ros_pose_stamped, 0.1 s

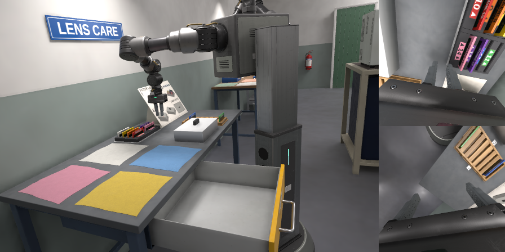R 462 -172 1125, 0 -1 -100, 1 100 -1, 110. L 480 349 957, 0 0 -100, 82 58 0, 22. Base. Camera -895 945 1288, 83 -48 -28, -52 -85 -10
right_pose: {position: {x: 0.4625, y: -0.1719, z: 1.1253}, orientation: {x: -0.004, y: -1.000, z: 0.003, w: 0.000}}
right_gripper: {position: 0.1100}
left_pose: {position: {x: 0.4797, y: 0.3491, z: 0.9571}, orientation: {x: 0.461, y: 0.888, z: -0.001, w: 0.000}}
left_gripper: {position: 0.0221}
base: {forward: 0.0000, left: 0.0000, turn_left: 0.000}

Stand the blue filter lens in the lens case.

right_pose: {position: {x: 0.4627, y: -0.1724, z: 1.1251}, orientation: {x: -0.004, y: -1.000, z: 0.003, w: 0.000}}
left_pose: {position: {x: 0.4793, y: 0.2956, z: 0.9570}, orientation: {x: 0.461, y: 0.887, z: -0.004, w: -0.001}}
